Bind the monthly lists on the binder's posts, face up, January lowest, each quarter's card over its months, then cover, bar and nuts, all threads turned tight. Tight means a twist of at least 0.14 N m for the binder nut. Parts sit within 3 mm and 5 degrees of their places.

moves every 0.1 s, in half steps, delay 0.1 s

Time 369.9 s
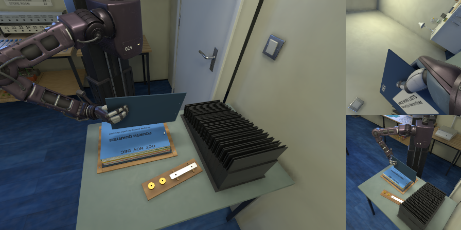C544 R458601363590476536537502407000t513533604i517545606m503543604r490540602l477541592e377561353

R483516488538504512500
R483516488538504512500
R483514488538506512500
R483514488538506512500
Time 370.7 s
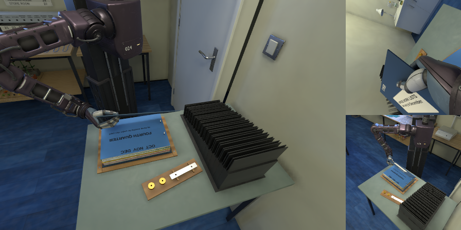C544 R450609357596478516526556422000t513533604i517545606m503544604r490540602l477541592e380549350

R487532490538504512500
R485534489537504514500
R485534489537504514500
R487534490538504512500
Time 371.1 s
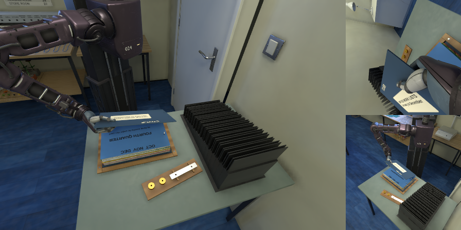C544 R447616354598484508518577439000t513533604i517545606m503544604r490540602l477541592e381546349

R489538491538504512500
R492544494537504514500
R494552498536504513500
R498556499534504513500
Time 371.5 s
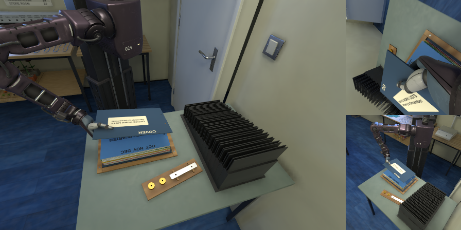C544 R444624352600492502509592462000t513533604i517545606m503544604r490541602l477541592e382545349

R500536500521502507500
R502514501
R501500503502500501500
R503498503
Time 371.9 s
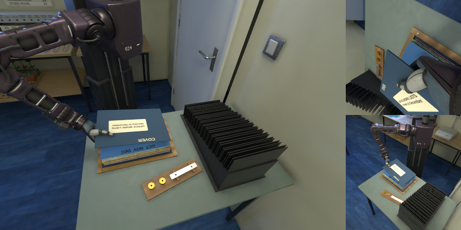C544 R443632351600497499503597476000t513533604i517545606m503544604r490541603l477541592e380549349

hold
R502504501
R502514501504500500500t501512496i500491497m501498499
R504522502
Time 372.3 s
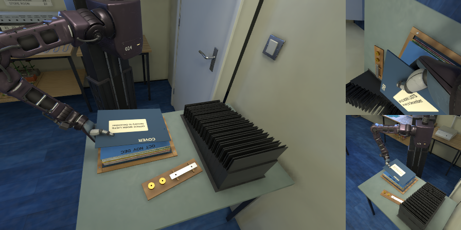C544 R443633352600497499502597477000t513533604i517545606m503544604r490541603l477541592e380549349

R504524502504500502500
R501522503
R501520503
R501516503
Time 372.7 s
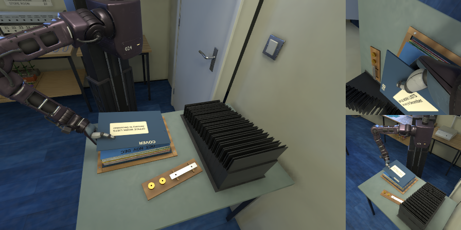C544 R444637352600498499502598479000t513533604i517545606m504544604r490541603l477541592e379554351

R502508501
hold
hold
hold
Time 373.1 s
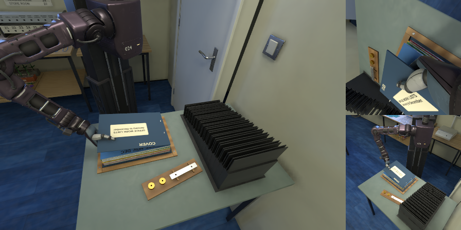C544 R444640352600498500502598479000t513533604i517545606m504544604r490541603l477541592e378556351

hold
hold
R503498503
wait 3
R486494496507500509500t501506498i500495498m500499499r500499499
R471492492511500520500t501500500i500499500m500499500r500499500
